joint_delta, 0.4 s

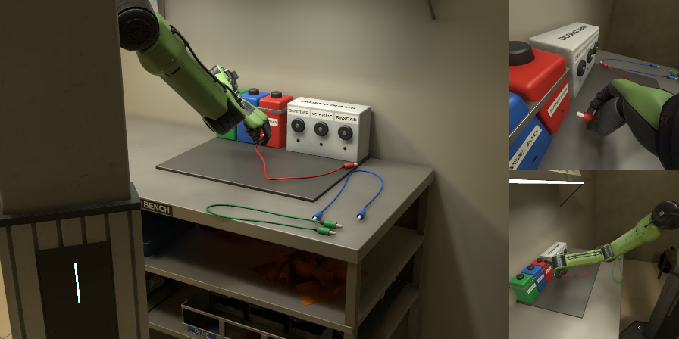R joints 17 40 78 -104 134, 440 -569 59, 31 -25 -92, -77 -64 -9, 11, tips 15 34 124, 24 59 126, 6 60 125, -10 43 55. Torso joints 726. Base. Camera -1329 18 654, 89 -29 -35, -31 -95 0

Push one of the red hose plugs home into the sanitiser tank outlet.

R638483312474396489t504521492i498488496m499490496r500500500 B500500500
